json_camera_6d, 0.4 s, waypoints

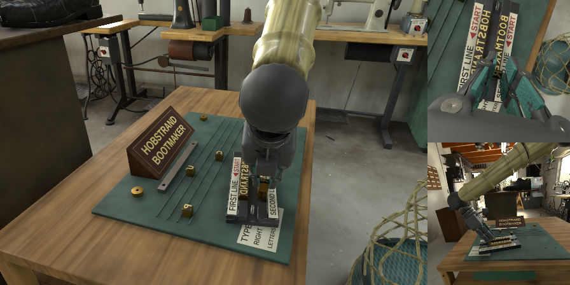R 100 59 572, 11 50 86, 98 9 -18, 17. Base. Camera 432, 0 -86 -50
{"arm": {"position": [0.100, 0.059, 0.572], "rotation": [0.168, -0.862, 0.479, 0.980, 0.094, -0.175], "gripper": 0.017}, "base": [0.000, 0.000, 0.000]}

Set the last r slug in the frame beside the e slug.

{"arm": {"position": [0.095, 0.065, 0.567], "rotation": [0.112, -0.864, 0.490, 0.992, 0.066, -0.112], "gripper": 0.012}, "base": [0.000, 0.000, 0.000]}
